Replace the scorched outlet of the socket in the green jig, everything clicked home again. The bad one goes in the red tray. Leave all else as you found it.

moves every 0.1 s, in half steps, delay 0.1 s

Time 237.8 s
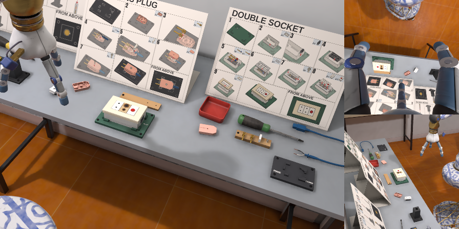C545 R435635402499600500426499567142t500418647i571541647m429541647e419567323

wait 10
B503500499
B510499497
B519498495
B528497492
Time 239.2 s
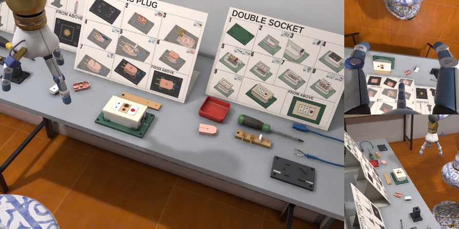C545 R438635404500600501426499567142t500418647i571541647m429541647e421567324

B535497490
B540496488
B543496487
B544495488
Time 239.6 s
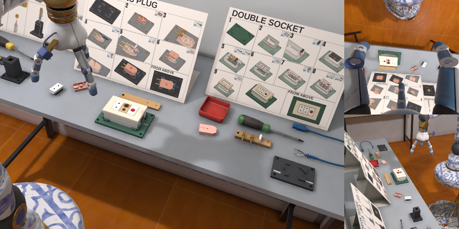C545 R452636413499600500428499569142t500418647i571541647m429541647e432567333

B543496488
B538496489
B531497491
B523498494
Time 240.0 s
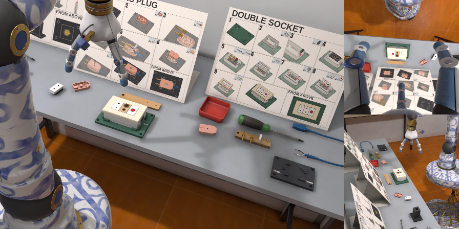C545 R470636424499600500431499572142t500418647i571541647m429541647e448567345

B514499496
hold
hold
hold
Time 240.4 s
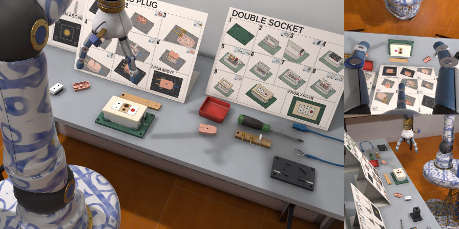C545 R473635426499600500431499573142t500418647i571541647m429541647e451567348

hold
hold
hold
R507522508500494500500t500505500i496498500m504498500
R514546515499488498500t500510500i491495500m509495500
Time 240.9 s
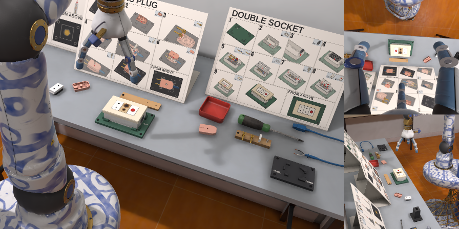C545 R473635426499600500431499573142t500418647i571541647m429541647e451567348

R519570524499480498500t500512500i490494500m510494500
R524582528500470500500t500510500i491495500m509495500
R525590529500464500500t500507500i491495500m509495500
R526592531502462499500t500505500i491495500m509495500
